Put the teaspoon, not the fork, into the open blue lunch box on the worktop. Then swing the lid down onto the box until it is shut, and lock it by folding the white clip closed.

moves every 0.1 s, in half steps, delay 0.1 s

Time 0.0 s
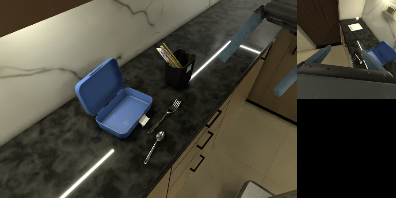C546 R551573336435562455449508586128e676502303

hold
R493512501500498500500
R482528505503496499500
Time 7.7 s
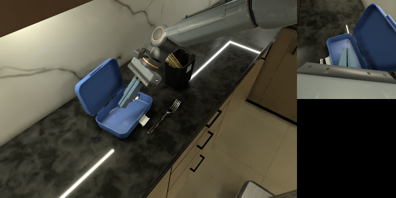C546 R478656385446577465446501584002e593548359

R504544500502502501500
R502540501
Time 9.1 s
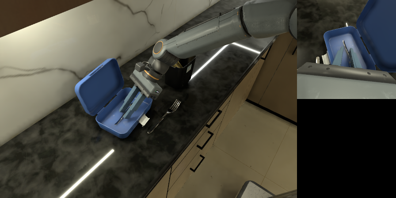C546 R479662385446577466447500585026e591551361

R506440507509494504500
R503436512518490508506
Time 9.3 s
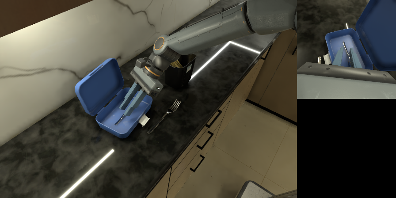C546 R479658386445577467445497584026e593547360

R499430517526486511500
R496430518527484512520
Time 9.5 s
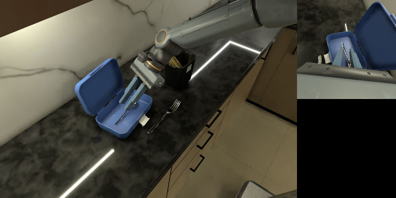C546 R479650388444577471442488580026e596543358

R491430520529484513500
R488430521529484513530
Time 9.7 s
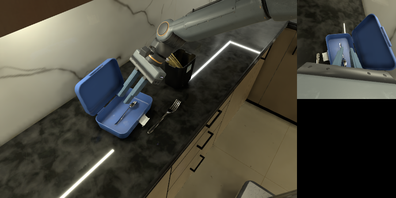C546 R478641390441577477437474573054e598539356

R482430525532484512500
R477432527530484511500
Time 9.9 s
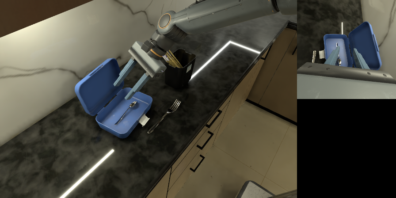C546 R477636392439577481435466568056e600536354

R470434528530482511500
R465438530530482511500
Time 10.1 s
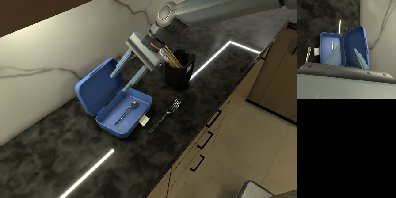C546 R473627396437576486432454557056e601535353

R458450531528484510500
R457466529525488509500
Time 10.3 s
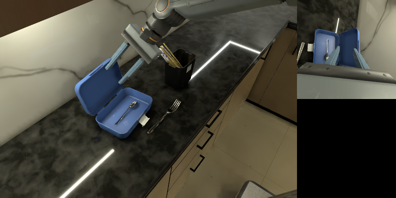C546 R470623399435575489431448550056e600535353

R462488522516490507500
R469500515511494505500
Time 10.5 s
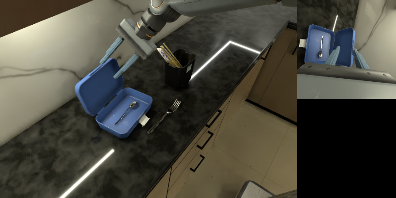C546 R465621401434574492430442543056e598537353

R478510510
R485508504
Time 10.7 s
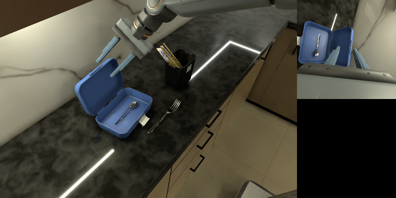C546 R463622402433574493430442541056e596539354

hold
hold
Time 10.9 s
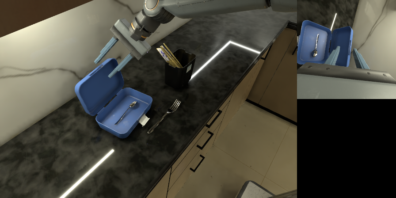C546 R462623403433574493430442542056e596540354

hold
hold
